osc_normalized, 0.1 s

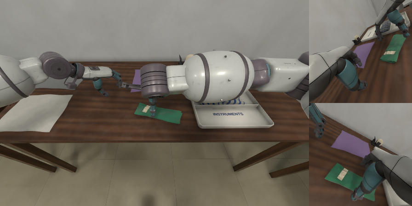R 616 -11 884, 0 1 -100, 96 -28 -1, 108, tips 21 -6 154, 30 122 155, 5 122 154. L 704 223 896, 13 -16 -98, -63 75 -21, 60, tips 21 -18 153, 30 -98 154, 5 -98 155. Base. Head 0 49. Camera 233 0 1321, 66 0 -75, 0 -100 0

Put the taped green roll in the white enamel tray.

[0.000, 0.000, -0.035, 0.000, 0.000, 0.000, -0.78, -0.001, 0.012, 0.000, 0.000, 0.000, 0.000, 0.000, 0.000, 0.000, 0.000, 0.000, 0.000, 0.000, 0.000, 0.000, -0.01, 0.000, 0.000, 0.000, 0.000, 0.000, 0.000, 0.000, 0.000, 0.000, 0.000, 0.000, 0.000, 0.000, 0.000]
